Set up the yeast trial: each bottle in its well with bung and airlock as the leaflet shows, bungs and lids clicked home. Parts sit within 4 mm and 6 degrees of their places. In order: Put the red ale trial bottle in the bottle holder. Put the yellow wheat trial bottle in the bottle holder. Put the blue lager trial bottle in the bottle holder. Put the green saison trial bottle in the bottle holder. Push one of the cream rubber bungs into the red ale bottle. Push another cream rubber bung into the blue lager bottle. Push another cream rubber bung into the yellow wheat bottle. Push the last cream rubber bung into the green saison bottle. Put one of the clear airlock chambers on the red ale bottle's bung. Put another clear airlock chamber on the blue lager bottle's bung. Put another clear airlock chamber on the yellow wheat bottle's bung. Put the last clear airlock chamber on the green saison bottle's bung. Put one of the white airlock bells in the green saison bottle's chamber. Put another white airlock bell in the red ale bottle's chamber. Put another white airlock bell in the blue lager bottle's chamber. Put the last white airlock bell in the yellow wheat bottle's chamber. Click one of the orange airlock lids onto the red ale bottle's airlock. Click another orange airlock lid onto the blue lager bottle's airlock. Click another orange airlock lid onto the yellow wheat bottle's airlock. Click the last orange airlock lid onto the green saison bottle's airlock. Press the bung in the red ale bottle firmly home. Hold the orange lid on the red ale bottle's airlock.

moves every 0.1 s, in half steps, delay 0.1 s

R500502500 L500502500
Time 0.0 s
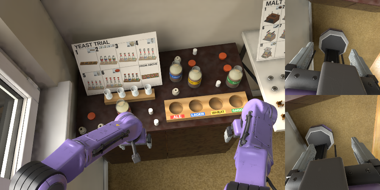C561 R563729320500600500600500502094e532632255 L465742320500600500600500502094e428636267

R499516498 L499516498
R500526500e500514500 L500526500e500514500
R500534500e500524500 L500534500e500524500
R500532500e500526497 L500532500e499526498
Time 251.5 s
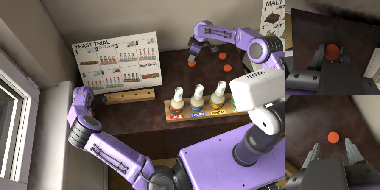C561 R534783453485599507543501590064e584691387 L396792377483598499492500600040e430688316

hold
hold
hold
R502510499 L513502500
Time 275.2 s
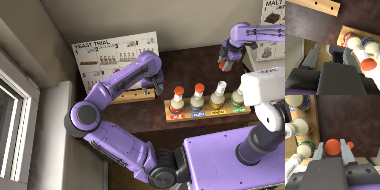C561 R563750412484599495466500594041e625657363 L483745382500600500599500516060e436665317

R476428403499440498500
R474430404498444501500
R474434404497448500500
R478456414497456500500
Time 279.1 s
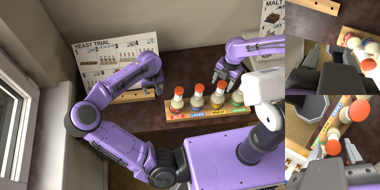C561 R557744384489598487424500565061e629652358 L483745382500600500599500516060e436665317

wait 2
R500496500
R503480503500502500504
R507456518502510499500
R515442537502522499500
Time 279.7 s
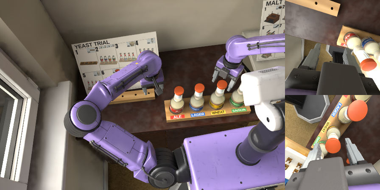C561 R557739385489599487426500567065e630650356 L483745382500600500599500516060e436665318

R528454571503534497500
R540480597502542496500
R548502616503546495500
R552510624503548495500
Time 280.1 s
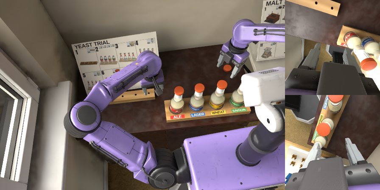C561 R564732401488599492444500583065e630650355 L483745382500600500599500516060e436665317

R552516624505550493500
R552522621504552492500
R549538618504554492500
R547556612504554492500
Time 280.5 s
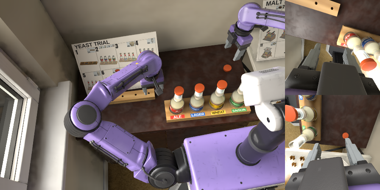C561 R572733421490599496470501595065e627652359 L483745382500600500599500516060e436665317

R540582597504554492500
R533604580502552493500 L500510500
R525622555502552493500
R517634536502550493500
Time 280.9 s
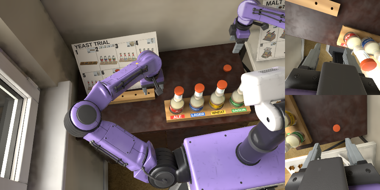C561 R579746438494600499503501600065e619661368 L483745382500600500599500516060e436665317

R510640518501548492500
R504640507499546493500
R501634502500538494500
R500624497502530496500
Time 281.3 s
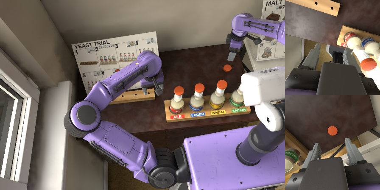C561 R581770441499600499534501594065e612672375 L483745382500600500599500516060e436665317

R500596497502518499500
R500568497
R499538498
hold
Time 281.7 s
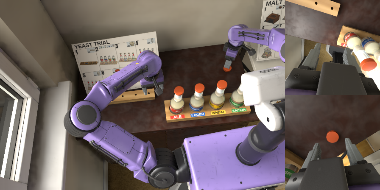C561 R581785441500600500544500590065e607682378 L483745382500600500599500516060e436665317

R499514498
hold
hold
hold
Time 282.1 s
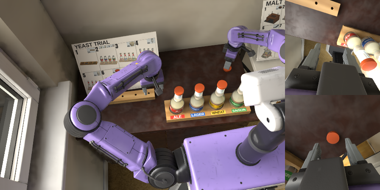C561 R581785441500600500543500590065e607682378 L483745382500600500599500516060e436665317

R503522500
R503536500
R504560499
R504576499
R504572499
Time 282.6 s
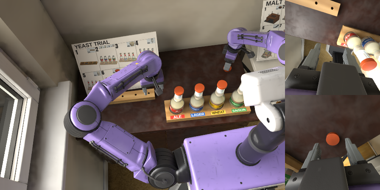C561 R581791441500600500543500590065e607688380 L483745382500600500599500516060e436665317

R503554500502500499500
R500530500
hold
hold
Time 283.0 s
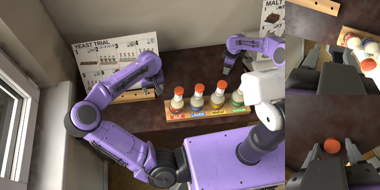C561 R582799441500600500543500590065e606692381 L483745382500600500599500516060e436665317

hold
R500510500500500500460
R500510500500500500460
R500510500500500500460
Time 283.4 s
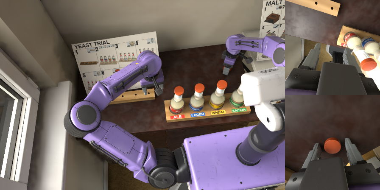C561 R582799441500600500543500590040e606692381 L483745382500600500599500516060e436665317

R500510500500500500490
R500508500500500500490
R500498500500500500490e506494500
R500486500e510486499
R500478500
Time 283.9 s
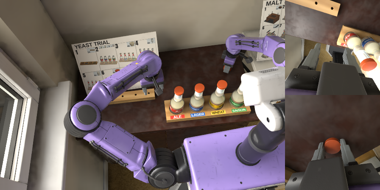C561 R582798441500600500544500590040e606691381 L483745382500600500599500516060e436665317

R500478500
R499490498
R500500500
hold
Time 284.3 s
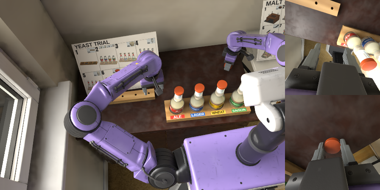C561 R582793441500600501543499590040e607687380 L483745382500600500599500516060e436665317

hold
hold
R500498500500498500500
R500484500500496500500
R500454500500494500500
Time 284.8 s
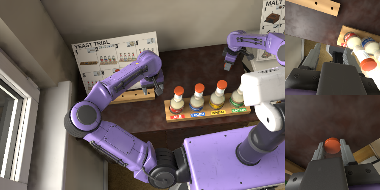C561 R582791441500600500542499591040e608686380 L483745382500600500599500516060e436665317

R499430498499492498500
R500406500499488498500
R500394500497484500500
R500388500498484501500
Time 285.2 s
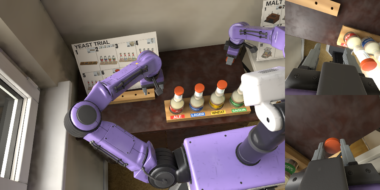C561 R582774441501600500536499593040e610675376 L483745382500600500599500516060e436665317

R500386500498482501500
R500388494500482500500
R499388490499482498500
R501392476499482498500
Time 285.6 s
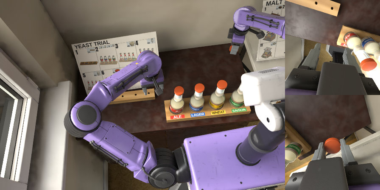C561 R582754441500600501527499596040e613667372 L483745382500600500599500516060e436665317

R499398459497482500500
R503412435498480501500
R503430414499480498500
R502456394499480498500e548438426
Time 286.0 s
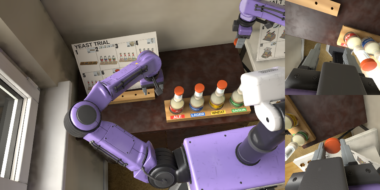C561 R582734432500600501515499599040e617655363 L483745382500600500599500516060e436665317

R503476382497482500500
R502494378497482500500
R504504377497484500500
R504510377497484500500
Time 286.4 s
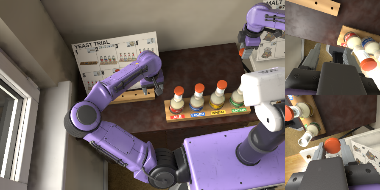C561 R582728411500600501503499600040e626644349 L483745382500600500599500516060e436665317

R503514380497486500500
R503530395497488500500
R503546419497490500500e532500476
R501554455e527510504
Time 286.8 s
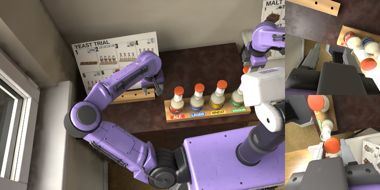C561 R583731388500600500494500600040e634639335 L483745382500600500599500516060e436665317

R500548482e520514517
R500534497e510510515
hold
hold
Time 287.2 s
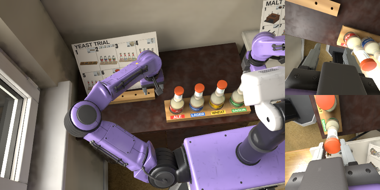C561 R583736386500600499493501600040e637641337 L483745382500600500599500516060e436665317

hold
hold
R501520502
R501530502501500502500
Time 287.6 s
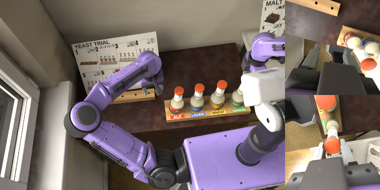C561 R583736386500600500493500600040e637641337 L483745382500600500599500516060e436665317

R500540500
R500544500
R500542500
R500536500
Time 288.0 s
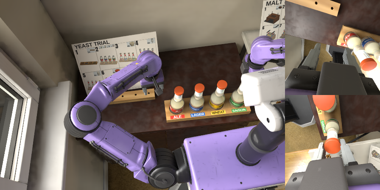C561 R583742386500600500493500600040e635642340 L483745382500600500599500516060e436665317

R500532500
R502528499
R500522500
hold
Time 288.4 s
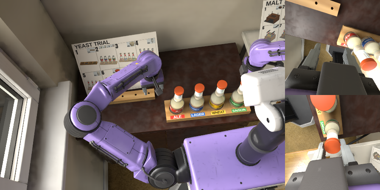C561 R583745386500600500493500600040e634642341 L483745382500600500599500516060e436665317

R500518500500500500500
hold
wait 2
R501514502
R501510502
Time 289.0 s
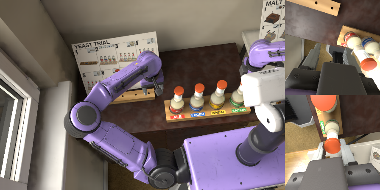C561 R583745386500600501492499600040e634642341 L483745382500600500599500516060e436665317

R501506502
R500502500
R500502500
hold
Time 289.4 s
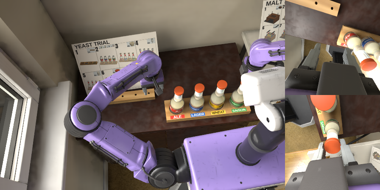C561 R583744386500600500492500600040e635642341 L483745382500600500599500516060e436665317

hold
hold
R500514500
R500518500500500500520
hold
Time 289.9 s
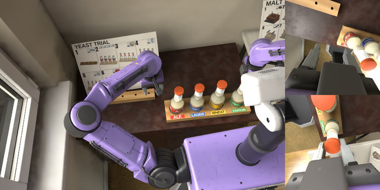C561 R583744386500600500493500600040e634642341 L483745382500600500599500516060e436665317

hold
hold
R500510500
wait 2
R500500500 L502512499497494497504
R501484502 L506514498496486493500
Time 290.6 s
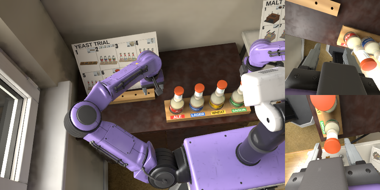C561 R583745386500600500492500600060e634642341 L483745382500600500599500516060e436665317

R502460512 L513516494494472487500
R505444525 L518518490490460482500
R512454558 L521520490489448478500
R519476588 L522522492487442475500e485514492
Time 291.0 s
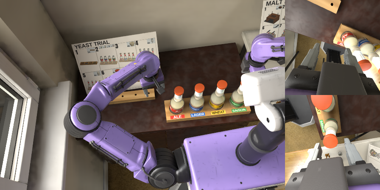C561 R583735389500600501493499600060e637642338 L485746381509599496593493535064e436665317

R523508611 L523522494487440472500e481520487
R524528613 L523522494485440473500e479520484
R521556590 L522520495485440473500
R515572561 L522518492487440472500
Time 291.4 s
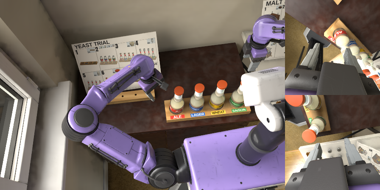C561 R587734406500600500492500600060e635646347 L489748380526597495574484565064e433668315

R507572530 L522518492487440472500
R502556512 L520518493487438472500
R500534503 L520518496485438473500e478524471
L519518497487440472500
